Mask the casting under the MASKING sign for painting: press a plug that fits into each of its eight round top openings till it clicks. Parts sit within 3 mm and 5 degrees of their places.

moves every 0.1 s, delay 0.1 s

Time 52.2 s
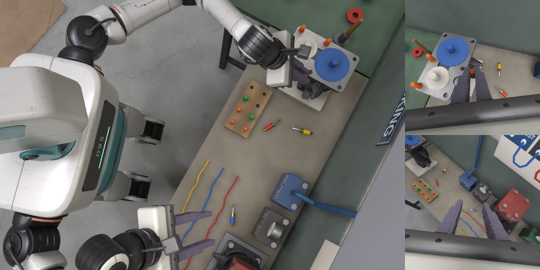C583 R505684222560580506510500401046e451666154 L575725317563577495492500400011e493711374

L546483518500497499500
L547488519501497499500
L548494520501497499500
L548502519500496498500
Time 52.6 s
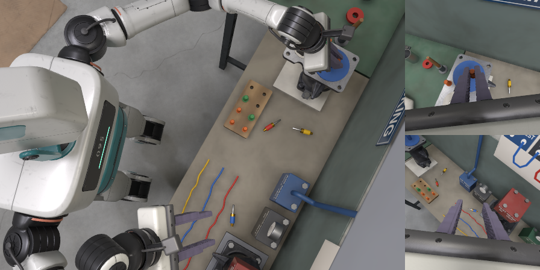C583 R505684222560580506510500401046e451666154 L595718326563578498497500400011e499705367

L543513517500496498500
L535521514
L522522509501498499500
L509519505
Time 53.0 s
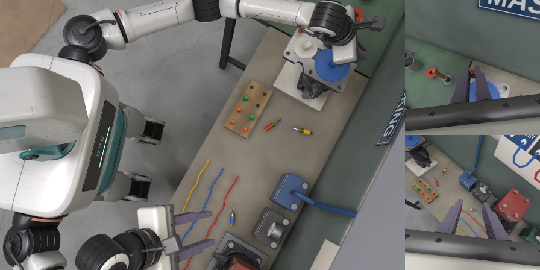C583 R505684222560580506510500401046e451666154 L611724332563578500501499400011e504702358

L502511502
hold
hold
hold
L500503500
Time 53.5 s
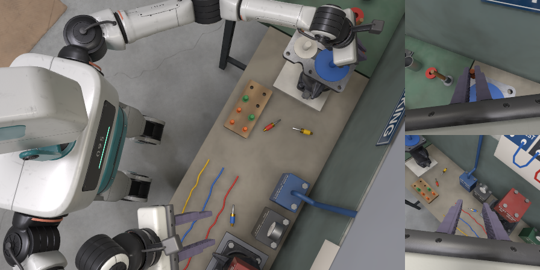C583 R505684222560580506510500401046e451666154 L612728333564577501502500400011e504703357

L500506500
L500507500
L500507500
L500509500
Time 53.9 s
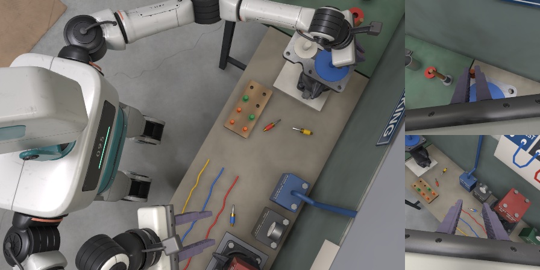C583 R505684222560580506510500401046e451666154 L612730333564577501502500400011e504704357

L500511501500499501500
L500516501500499503500
L499519502
L499522502501500504500
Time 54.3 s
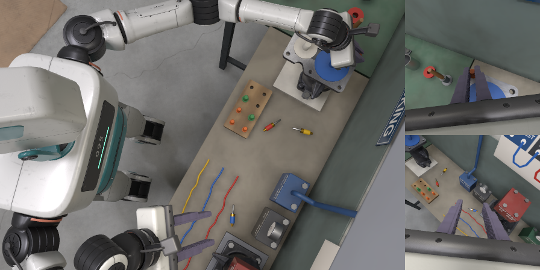C583 R505683222560580506510500401046e451666154 L613732333564577501502500400011e503705358

L499524503
L499523503
L499522503
L499516502
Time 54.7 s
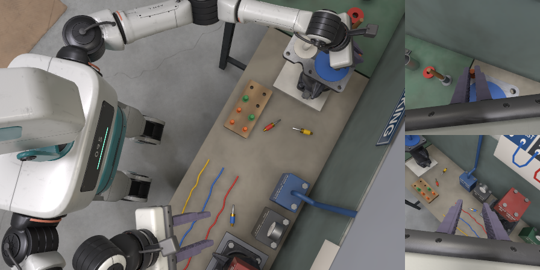C583 R504683222560580506510500401046e451666153 L613733333565576501502500400011e503706358

L500510501500500503500
L500504500500500501500
L500499500
L500498500500500500500
